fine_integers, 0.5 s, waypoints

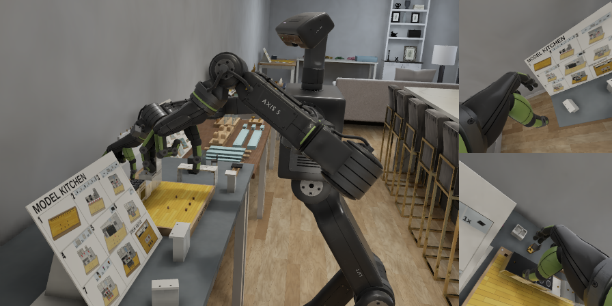R 589 76 135, 5 1 -100, 100 -2 5, 74, tips 15 2 124, 24 91 126, 7 91 126, -10 40 66, -22 39 60. L 293 499 319, 0 0 -100, -98 -17 0, 73, tips 15 -3 125, 24 -91 126, 7 -91 125, -10 -40 66, -21 -39 60. Base. Camera 62 1333 598, 13 -95 -28, -99 -15 4
58939,7574,13529,22224,21759,698,7438,1509,188,12425,2402,9145,12571,653,9108,12565,-1009,4038,6611,-2164,3876,5985,29304,49868,31905,-24053,20170,25,7333,1506,-266,12461,2378,-9117,12570,671,-9080,12538,-1009,-4001,6601,-2150,-3882,5954,0,0,0

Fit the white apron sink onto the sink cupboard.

59760,7497,13129,22262,21791,611,7460,1514,181,12424,2398,9166,12569,649,9128,12566,-1016,4055,6565,-2138,3872,5992,30125,49791,31705,-24082,20207,109,7301,1499,-279,12464,2381,-9099,12572,593,-9147,12544,-1009,-3985,6602,-2126,-3884,5960,10636,132,-42
